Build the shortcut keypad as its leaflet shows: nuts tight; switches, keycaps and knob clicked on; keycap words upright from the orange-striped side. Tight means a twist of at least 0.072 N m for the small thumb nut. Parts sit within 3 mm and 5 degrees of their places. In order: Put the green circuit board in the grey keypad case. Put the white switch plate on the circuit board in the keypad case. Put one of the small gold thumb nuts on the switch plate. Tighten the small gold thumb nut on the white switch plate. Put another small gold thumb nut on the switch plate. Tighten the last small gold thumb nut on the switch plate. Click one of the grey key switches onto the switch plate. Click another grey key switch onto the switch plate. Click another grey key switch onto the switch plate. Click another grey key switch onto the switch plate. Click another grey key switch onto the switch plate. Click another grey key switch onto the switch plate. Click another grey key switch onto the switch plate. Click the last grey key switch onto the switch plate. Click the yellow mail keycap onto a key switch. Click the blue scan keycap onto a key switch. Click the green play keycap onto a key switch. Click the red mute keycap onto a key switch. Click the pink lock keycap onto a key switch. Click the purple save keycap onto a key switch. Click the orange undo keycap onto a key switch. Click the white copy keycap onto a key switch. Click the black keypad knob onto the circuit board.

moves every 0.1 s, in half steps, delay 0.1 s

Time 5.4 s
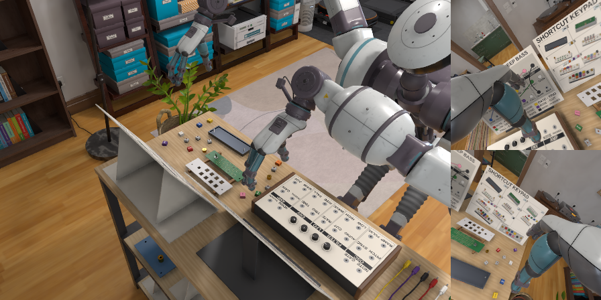C541 R472666545499600501425500434119t521486652i530630654m506630655e583576617 L529676433500600500575500566119t522514652i530370654m506370654e628638368

hold
R500498500 L500496500
R500490500e504478487 L500488500e494514499
R500478502e508460476 L500478500e490522500
R502466502e508446474 L500470500e488514502
R502460500e506444479 L502462500e491502506
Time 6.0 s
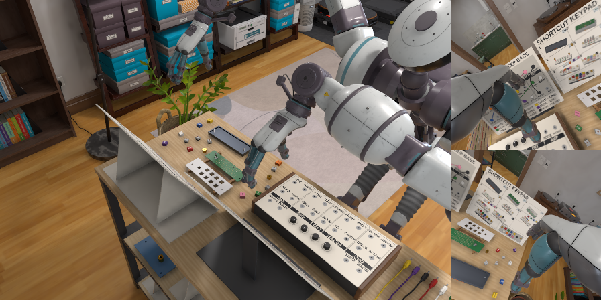C541 R472663545500600501425500434119t521486652i530630654m506630655e584572615 L529673433500600500575500566119t522514652i530370654m506370654e627640368

R500452500e507442481 L500450502e491492508
R500446502e508446486 L500444502e491490508
R500446500e507452495 L500446500498500500500e494484509
R500454500e502456500 L500456500e497478507
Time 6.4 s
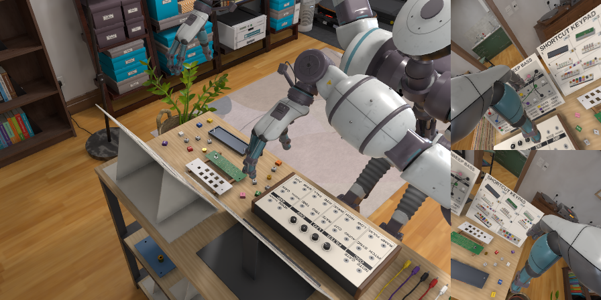C541 R472652545499600501425500434119t521486652i530630654m506630655e586558611 L529662433500600500575500566119t522514652i530370654m506370654e625638370

R500458500e500458500 L500458500e497476507
R498458500498500500500e502458502 L500458500e499476506
R500456500e502458502 L500456502e499474506
R500454502e502456502 L500454502e499472506
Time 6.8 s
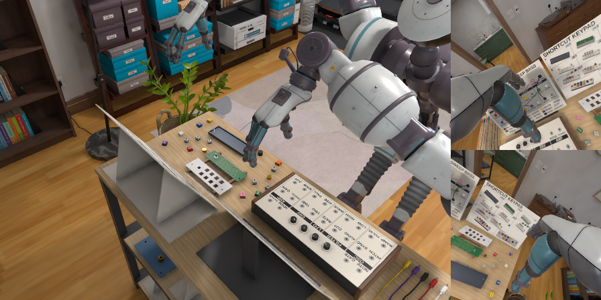C541 R472643545499600500425499434119t521486652i530630654m506630655e586550611 L529653433500600500575500566119t522514652i530370654m506370654e625633371

R500450500e502454502 L500450500e499470508
R500454500e502454500 L500454500e501470506
R500456500e502456500 L500454500e501470506
R500456500500500502500e502456502 L500458500e501470506
